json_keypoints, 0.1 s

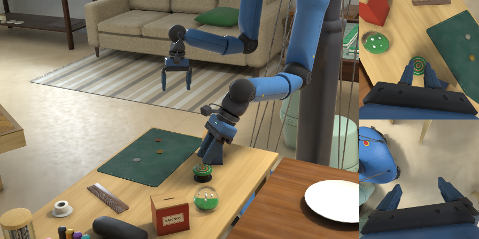R 440 -208 58, 11 8 -99, 98 -16 9, 94. L 573 412 74, 55 0 -84, 1 -100 0, 28. Base. Camera 1038 1546 768, -30 -86 -42, -94 35 -5
{"right": {"points": [426.7, -218.0, 176.8, 383.7, -199.5, 52.4, 495.7, -217.5, 63.2]}, "left": {"points": [506.9, 411.5, 174.1, 572.9, 387.9, 73.8, 572.4, 436.1, 73.7]}, "base": [0.0, 0.0, 0.000]}

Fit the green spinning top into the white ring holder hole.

{"right": {"points": [426.7, -218.0, 176.6, 383.7, -199.5, 52.2, 495.7, -217.5, 63.0]}, "left": {"points": [511.3, 410.8, 162.7, 577.4, 387.2, 62.5, 576.9, 435.4, 62.4]}, "base": [0.0, 0.1, 0.000]}
